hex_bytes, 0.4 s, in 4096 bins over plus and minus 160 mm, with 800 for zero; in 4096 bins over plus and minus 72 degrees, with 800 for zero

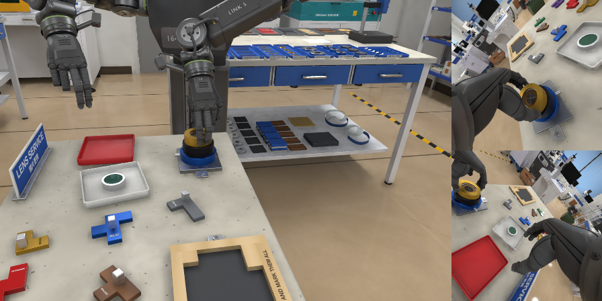R -277 234 643, 0 100 0, 49 0 -87, 58, tips 13 4 105, 20 74 106, 5 75 105, -8 34 55, -18 33 50. L -47 313 659, -1 100 0, -30 0 95, 51, tips 14 -8 105, 19 -72 105, 4 -71 105, -9 -36 47, -18 -35 43. Base. Camera 381, 2 47 88, 100 -3 0

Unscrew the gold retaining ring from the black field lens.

7F67F980280080080047080080080080080080080080080080080080080080080080A8048007FB80B5F28427BF95083380D73F80D7F075C81A800800800800800800800800800
